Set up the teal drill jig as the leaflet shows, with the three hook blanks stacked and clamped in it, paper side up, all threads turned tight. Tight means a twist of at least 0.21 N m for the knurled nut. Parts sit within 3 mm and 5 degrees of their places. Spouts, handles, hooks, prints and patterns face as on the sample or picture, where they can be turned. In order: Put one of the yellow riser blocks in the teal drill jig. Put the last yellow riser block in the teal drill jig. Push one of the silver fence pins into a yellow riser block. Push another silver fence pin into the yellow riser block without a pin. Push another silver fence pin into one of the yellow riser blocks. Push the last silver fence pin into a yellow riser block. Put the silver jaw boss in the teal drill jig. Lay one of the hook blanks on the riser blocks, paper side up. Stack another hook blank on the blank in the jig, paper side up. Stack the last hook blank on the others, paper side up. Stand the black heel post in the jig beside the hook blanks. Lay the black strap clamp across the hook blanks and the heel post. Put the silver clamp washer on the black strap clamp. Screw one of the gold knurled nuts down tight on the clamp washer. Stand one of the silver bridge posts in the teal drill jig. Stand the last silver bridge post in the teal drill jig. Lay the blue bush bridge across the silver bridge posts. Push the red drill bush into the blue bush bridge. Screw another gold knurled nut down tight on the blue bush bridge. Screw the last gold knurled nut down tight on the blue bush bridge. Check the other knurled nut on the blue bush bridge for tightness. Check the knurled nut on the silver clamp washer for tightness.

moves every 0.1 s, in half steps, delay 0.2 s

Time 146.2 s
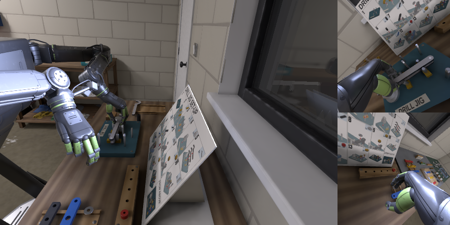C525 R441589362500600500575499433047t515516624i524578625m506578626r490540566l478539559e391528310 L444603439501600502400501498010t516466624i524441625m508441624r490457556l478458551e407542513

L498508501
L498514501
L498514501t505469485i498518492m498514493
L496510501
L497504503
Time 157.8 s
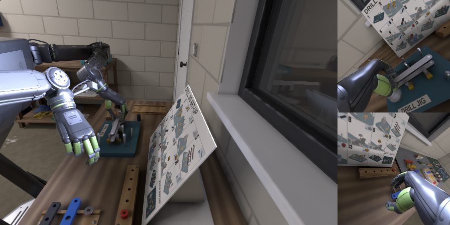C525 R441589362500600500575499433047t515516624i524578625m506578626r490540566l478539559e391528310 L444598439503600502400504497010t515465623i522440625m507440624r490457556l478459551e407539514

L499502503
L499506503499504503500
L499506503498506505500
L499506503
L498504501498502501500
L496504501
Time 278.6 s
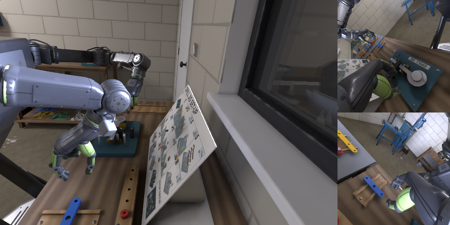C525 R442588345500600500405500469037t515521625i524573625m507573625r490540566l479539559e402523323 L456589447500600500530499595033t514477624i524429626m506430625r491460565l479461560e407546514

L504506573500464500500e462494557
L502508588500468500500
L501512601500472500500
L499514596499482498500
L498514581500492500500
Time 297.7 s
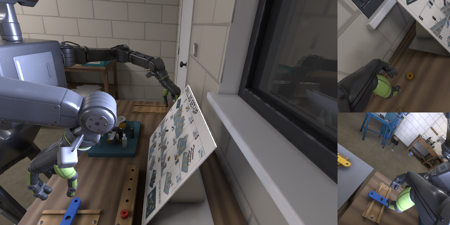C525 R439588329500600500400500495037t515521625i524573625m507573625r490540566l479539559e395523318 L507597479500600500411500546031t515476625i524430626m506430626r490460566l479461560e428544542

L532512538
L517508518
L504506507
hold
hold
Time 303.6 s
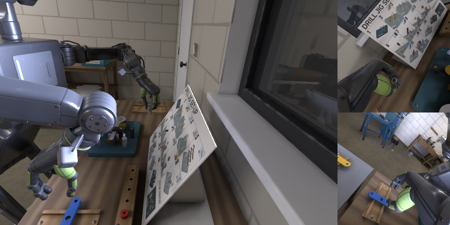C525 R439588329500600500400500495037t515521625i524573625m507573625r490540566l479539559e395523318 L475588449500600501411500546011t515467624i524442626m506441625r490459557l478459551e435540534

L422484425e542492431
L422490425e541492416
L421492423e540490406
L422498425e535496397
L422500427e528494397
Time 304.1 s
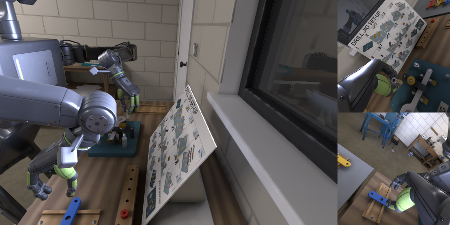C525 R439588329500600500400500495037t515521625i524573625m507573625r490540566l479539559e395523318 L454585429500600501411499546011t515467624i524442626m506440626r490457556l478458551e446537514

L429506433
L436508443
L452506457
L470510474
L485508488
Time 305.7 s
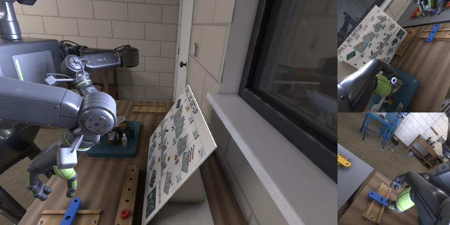C525 R439588328500600500400500495037t515521625i524573625m507573625r490540566l479539559e395523318 L433588408499600501411499546011t516467624i524442626m506441625r489457556l478458551e450539485

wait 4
L499500503499500498500
L499502503497500497500
L499504503497500497500
L499506504497500497500
L499506503
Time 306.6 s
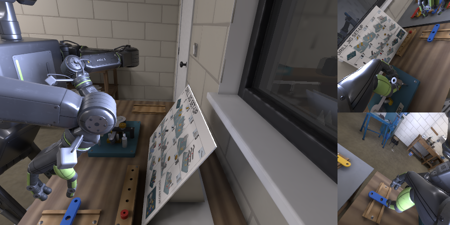C525 R439588328500600500400500495037t515521625i524573625m507573625r490540566l479539559e395523318 L433588408501600500411500546011t516467624i524442626m506441625r489457556l478458551e450539485

L499506503
L499504503
L499504503
L497504503
L497502503
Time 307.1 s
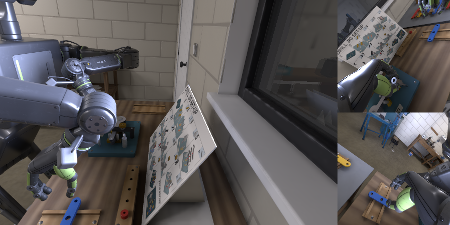C525 R439588328500600500400500495037t515521625i524573625m507573625r490540566l479539559e395523318 L433590408502600499411502546011t516467624i524442626m506441625r489457556l478458551e450541486

L499500503
hold
hold
hold
L499504503t501485496m500506497
L497512503
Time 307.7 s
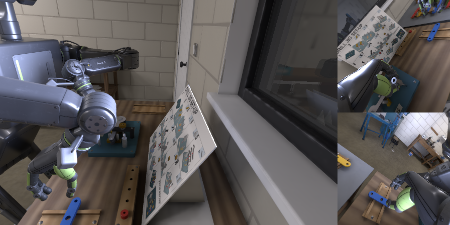C525 R439588328500600500400500495037t515521625i524573625m507573625r490540566l479539559e395523318 L433591408502600499411502546011t516467624i524442626m506441625r489457556l478458551e450541486

L497520503
L499526503
L499528503
L499528503e501510502
L499528503e500510500
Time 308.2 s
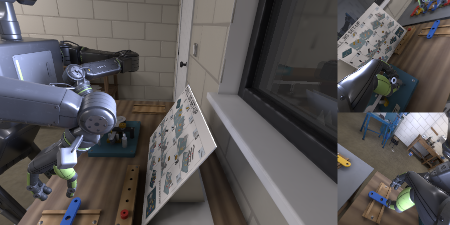C525 R439588328500600500400500495037t515521625i524573625m507573625r490540566l479539559e395523318 L433596408502600499411502546011t515467624i524442626m507440625r489457556l478458551e450544486

L499526503
L497524503
L497522503
L499514503
L499506503
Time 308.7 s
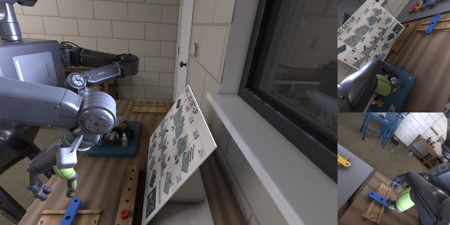C525 R439588328500600501400500495037t515521625i524573625m507573625r490540566l479539559e395524318 L433604408502600499411502546011t515467624i524442626m507440625r489457556l478458551e450548486

L499502503
hold
hold
R499504504 Lt501493498i499504499m500504499
R498516507 L499498503t500501500i500501500m500501500
R498538511 Lt500502500i500498500m500498500
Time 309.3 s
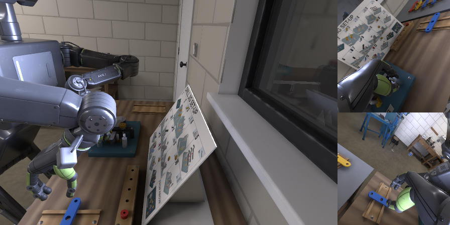C525 R439588329500600500400500495037t515521625i524573625m507573625r490540566l479539559e395524318 L433606408502600499411502546011t515467624i524442626m507440625r489457556l478458551e450549486

R498558513 Lt500504500i500496500m500496500
R498564513499498498500 L498490501t500506500i500491500m500493500r500501502l500501501
R499556509 L498480501i500492500m500494500r501504503l500500503
R498536505 L497464503t500502500i500495500m500497500r500501505l500501503
R497518503 L499452504i500499500r500501503l501502506
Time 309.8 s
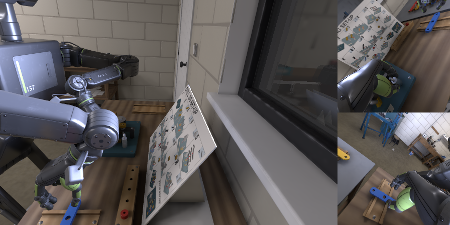C525 R439600331500600500400500495037t515521625i524573625m507573625r490540566l479539559e397529319 L433605408502600499411502546020t515472624i524437626m507436626r490457556l478459551e450549486

R499506503 L504448507r500499505
L512452517500498500500e501464523
L532464540500488500500r500499503l500500502
L552474560500476500500r500500502
L559486569501468502500
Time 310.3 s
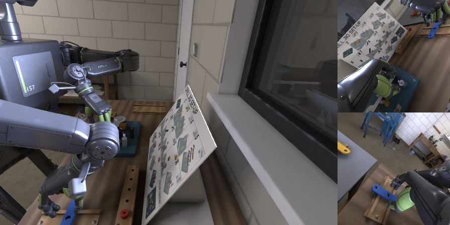C525 R439606331500600500400500495037t515521625i524573625m507573625r490540566l479539559e398532319 L434594410502600499411502545026t515474624i524432626m507432626r490459563l478461558e450542488

L557488569500464500500r500501501
L556492565500464500500r500501501l501500500
L556494565500464500500e488496551
L557496567502464499500e486492547
L557494567502464499500e485492543
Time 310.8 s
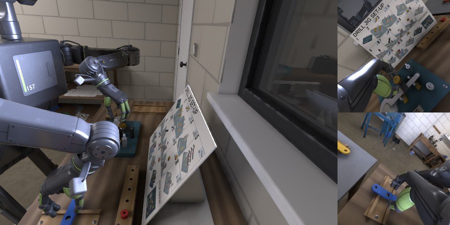C525 R439606331500600500400500495037t515521625i524573625m507573625r490540566l479539559e398531319 L450590426502600499402502519026t515474624i524432626m507432626r490460566l478461559e448540505

L559496569501462502500
L562496572500464500500
L563496574500464500500
L564496577500464500500
L567496579500466500500
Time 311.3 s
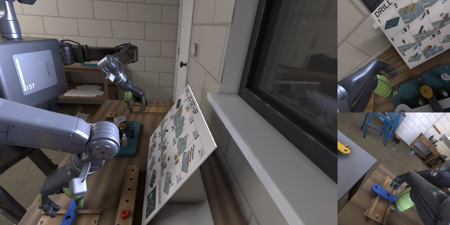C525 R439606331500600500400500495037t515521625i524573625m507573625r490540566l479539559e398531319 L468589446501600500402501481026t515474624i524432626m507432626r490460566l479461559e443539520

Re501502502 L569498578502470499500e482494534
L569498578502474499500
L569496578499476498500
L569496578499482498500
L567500579500488500500
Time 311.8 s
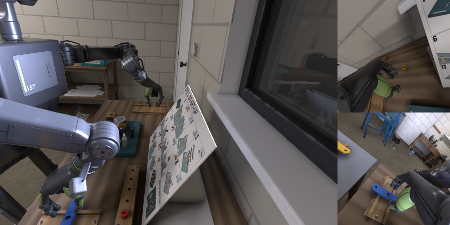C525 R439606331500600500400500495037t515521625i524573625m507573625r490540566l479539559e398531319 L485589465500600500410500456026t515474624i524432626m507432626r490460566l479461559e439539528

L560498570502494499500e486496520
L550498561
L535496541
L518498523499498498500
L508498510
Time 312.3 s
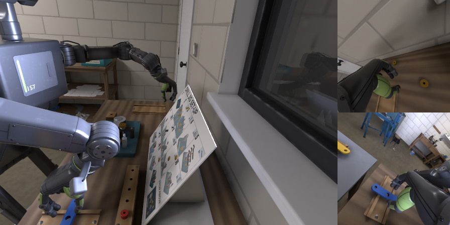C525 R439606331500600500400500495037t515521625i524573625m507573625r490540566l479539559e398531319 L502589484500600500415500447026t515474624i524432626m507432626r490460566l479461559e435539534

hold
hold
hold
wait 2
L497496497
R497498503
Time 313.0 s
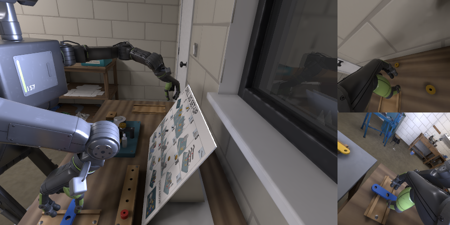C525 R439606331500600500400500495037t515521625i524573625m507573625r490540566l479539559e398531319 L505589488500600500416500446026t515474624i524432626m507432626r490460566l479461559e434539535

L497498497
R498498501
hold
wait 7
R497502499
R497506499
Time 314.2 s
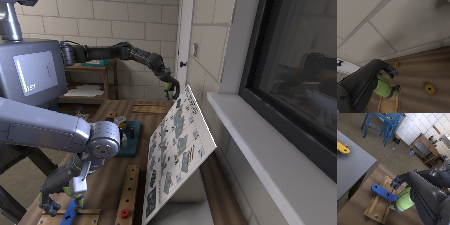C525 R439606332500600500400500495037t515521625i524573625m507573625r490540566l479539559e398531319 L505589487500600500416500446026t515474624i524432626m507432626r490460566l479461559e435539534

R499516496
R499526496498500501500
R499526498
R498520501
R498512501
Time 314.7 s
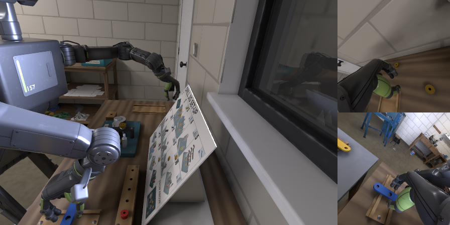C525 R439611331500600499400500495037t515521625i524573625m507573625r490540566l479539559e399534320 L505589487500600500416500446026t515474624i524432626m507432626r490460566l479461559e435539534

R497506499
hold
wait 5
Rt500506500i500495500m500495500
hold
Rt500506500i500495500m500495500
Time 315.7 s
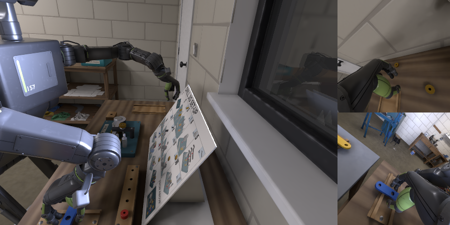C525 R439613331500600499400500495037t515521625i524573625m507573625r490540566l479539559e399535320 L505589487500600500416500446026t515474624i524432626m507432626r490460566l479461559e435539534

Rt500505500i500495500m500495500
Rt500501500i499499500m500499500
Rt501509498i499495499m499496499r500500499l500500499
Rt501517495i499492498m499492497r500500497l500500497
Rt502522493i499489497m499490496l501500497
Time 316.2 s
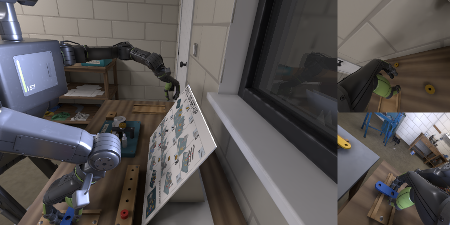C525 R439613331500600499400500495023t515528625i524566625m507566625r490540566l479539559e399535320 L505589487500600500416500446026t515474624i524432626m507432626r490460566l479461559e435539534

R498494501t502519493r500500497
R498486501t502519494r500500497l501501498
R497472510t501517495m500491497l501500498
R498460524t501516495i499491497r500500497l500500498
R499450547500498500500t501515495m500492497l500500498
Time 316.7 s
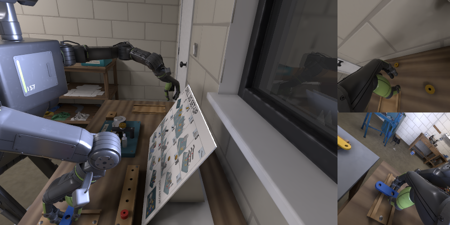C525 R439612331500600499400500495019t515531624i524564625m506564625r490540561l479540555e399535320 L505589487500600500416500446026t515474624i524432626m507432626r490460566l479461559e435539534

R500448574501492502500t501514496i499493498m500493497r500501497l500500498e518470521
R500452593500482500500t501513496i499494498l500501498e527470531
R499458597500472500500i499494499m500494498e532474538
R501466590502466499500t501512497r499501499e536480543
R503472577502464499500l500501499e534482543
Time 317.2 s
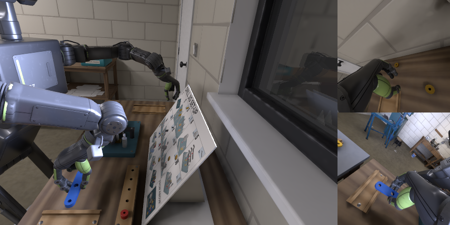C525 R439600348500600499401500485019t515530624i524564625m506564625r491541558l479540552e402528323 L505589487500600500416500446026t515474624i524432626m507432626r490460566l479461559e435539534

R501476565500464500500t501511497i499494498r500501499
R500480557501464502500t501510497i499495498m499495498r500501499l500501499 L497496499
R503484552501464502500r500501499e525484542
R503486547502464499500t501509498i499496499m500496498r500501499e522472545
R502486544502462499500t501511497i499495499m500495498e519472544
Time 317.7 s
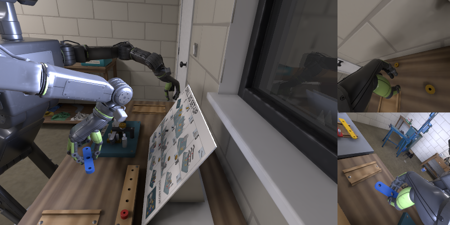C525 R441594369499600499413499450020t515530624i524564625m506564625r490542556l478542551e412522337 L505589487500600500416500446026t515474624i524432626m507432626r490460566l479461559e435539534

R501488540500462500500t501513497i499494499m500494498e517484538
R502490537500464500500e517490537
R504492537502464499500i499493498e513484538
R504492537502462499500t501511497i499494498e510474543
R503492535499462498500t501509497m500495498e508474542
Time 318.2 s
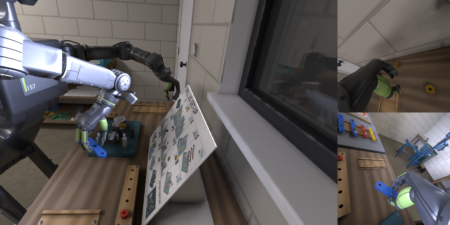C525 R442592379500600499433499426019t515530624i524564626m506565625r490543556l478542551e415517345 L505589487500600500416500446026t515474624i524432626m507432626r490460566l479461559e435539534

R501492535499464498500t501508498i500496499
R501494535500464500500m500496499
R502496537500462500500t501510498
R505498539502462499500m500495498
R503498541502464499500t500509498i499495499
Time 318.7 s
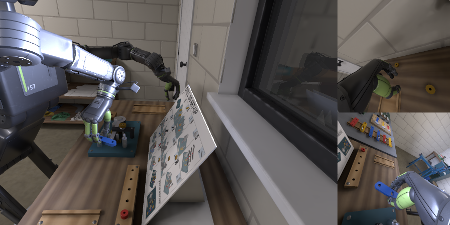C525 R444591390500600499466499406020t515530625i524564626m507565626r490543556l478542551e418512357 L505589487500600500416500446026t515474624i524432626m507432626r490460566l479461559e435539534

R502498544500464500500t500508498i499496499m499496498
R502502548500464500500t500507498r500500501l500500501
R502504550502468499500t501506498i499497499m500497499
R503506546501476497500m500497499r500500502l501499502
R502508537499486498500t501507498
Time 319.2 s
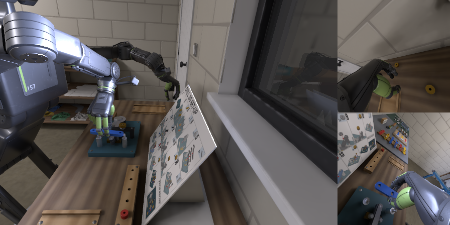C525 R445591402500600499496499400020t515529625i524564626m506564625r490543556l478542551e420512364 L505589487500600500416500446026t515474624i524432626m507432626r490460566l479461559e435539534

R498510526500494500500t501510497i500495498m500495498e511522520
R498506511t501512497i500494498m500494498r499500499l500501499e510526503
R498502501t501513497e506520498
Rt501514496i499493498m499493497r500501498
Rl500500499
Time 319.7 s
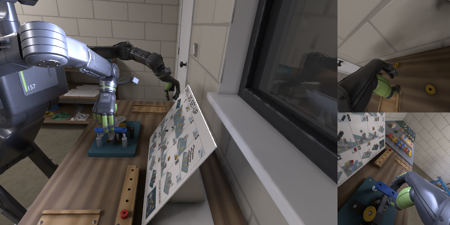C525 R446594409501600499505499400019t515530624i524564625m507564625r490542557l478542552e423517370 L505589487500600500416500446026t515474624i524432626m507432626r490460566l479461559e435539534

Rt501513496
Rm500494498
hold
hold
hold
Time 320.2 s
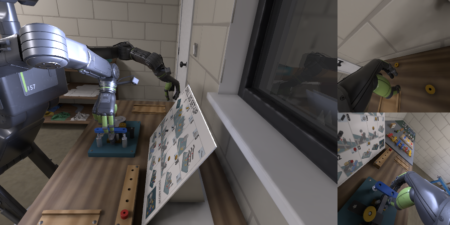C525 R446594409501600499505499400019t515530624i524564625m506564625r490543556l478542551e423517370 L505589487500600500416500446026t515474624i524432626m507432626r490460566l479461559e435539534

hold
Rt501512497i499494499
hold
hold
Rt500511497
Rt500510497m500495498
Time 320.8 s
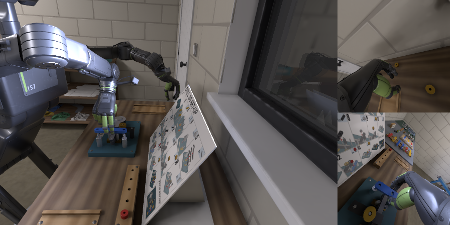C525 R446594409501600499505499400019t515530624i524564626m507564625r490543556l478542551e423517370 L505589487500600500416500446026t515474624i524432626m507432626r490460566l479461559e435539534

Rt500509497i499495498
Rt501508498m500496498
R499498496t501509498i499496499
R501500496498500501500t501512497i499495499m499495498
R499502496t501515496i499494498m499494498
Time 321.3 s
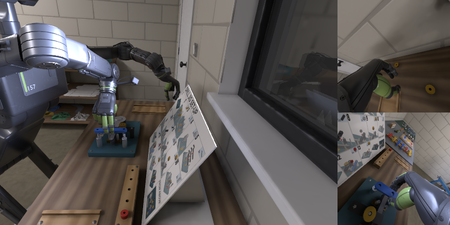C525 R446594409501600499505499400020t515529624i523564625m507564625r490543556l478542551e423517370 L505589487500600500416500446026t515474624i524432626m507432626r490460566l479461559e435539534

R499504498t501514496
R497504499
R497504499t501513496
R497502499
R497502499
